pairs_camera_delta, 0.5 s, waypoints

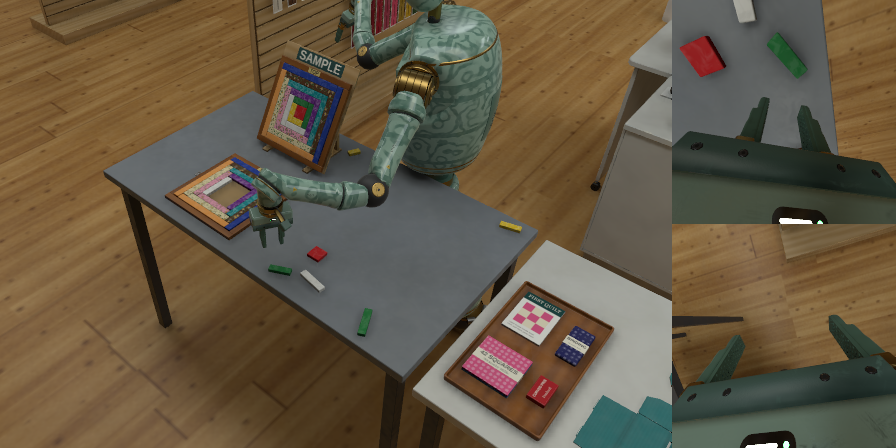R 48 -772 2583, -26 50 83, 69 -51 52, 110. L -179 47 1790, -3 71 70, -95 20 -24, 38. Base. Camera 1313, 0 -74 -67

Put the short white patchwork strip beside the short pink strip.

R: position x=+0 y=+0 z=+0 rotation rx=+0.0 ry=+0.1 rz=+0.0 | L: position x=+115 y=+75 z=-55 rotation rx=+10.8 ry=-19.3 rz=-10.3 | base forward=+0 left=+0 turn_left=+0.0
